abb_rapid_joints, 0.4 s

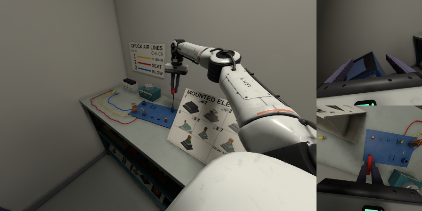R joints 112 47 -119 32 -71 96 -131, 539 -563 1064, 0 1 -100, 92 40 0, 15. L joints 9 73 59 129 -111 94 7, 399 490 1340, 94 21 -27, 11 -93 -34, 128. Torso joints 387. Base. Head -42 34. Camera 136 -60 1374, 62 -55 -56, -67 -74 0
T_ROB_R: MoveAbsJ [111.9,47.0,-118.9,32.0,-71.3,96.2,-131.2], vmax, fine, tool0;
T_ROB_R: g_MoveTo 15.1;
T_ROB_L: MoveAbsJ [8.8,73.4,59.4,129.1,-110.6,93.9,6.8], vmax, fine, tool0;
T_ROB_L: g_MoveTo 128.0;
Set_torso [386.6];
Set_base [0.0,0.0,0.0];
Set_head [-41.9,34.0];

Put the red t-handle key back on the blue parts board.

T_ROB_R: MoveAbsJ [111.7,47.8,-118.9,33.5,-71.5,95.3,-130.4], vmax, fine, tool0;
T_ROB_R: g_MoveTo 0.0;
Set_head [-41.8,34.0];
